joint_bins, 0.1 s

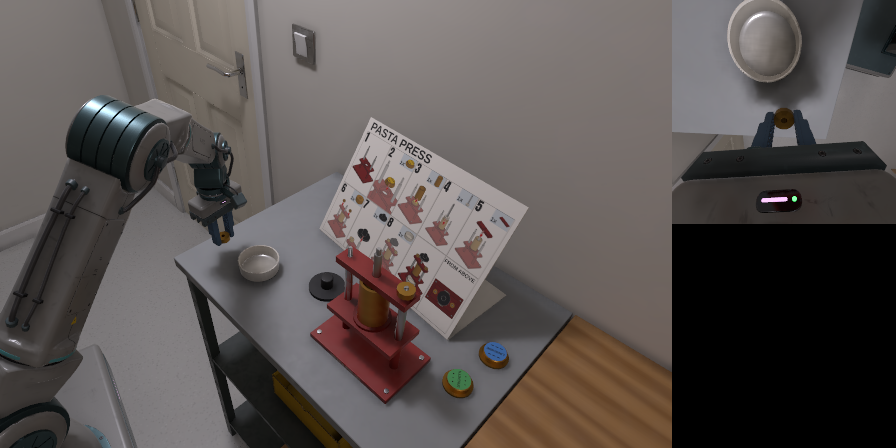R joints -19 38 29 96 -23 52 -51, 476 341 921, 1 0 -100, -95 -32 -1, 27. Torso joints 506. Camera 240 -465 1641, 43 63 -65, 84 -55 2

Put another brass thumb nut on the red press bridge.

138 122 133 128 130 134 109 36 128
